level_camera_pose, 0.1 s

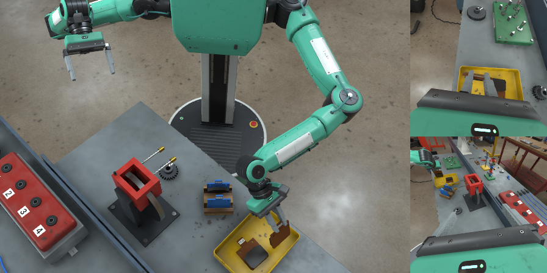R -350 853 821, 27 53 -80, -87 -22 -44, 110. L 218 1093 423, 44 74 -51, -77 2 -64, 24. Base. Camera 1228, 0 83 56, 100 0 0
R413713455527553420413478456110 L554773356544574449423502436024 B500500500

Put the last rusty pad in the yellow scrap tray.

L554779356544573448423501436021
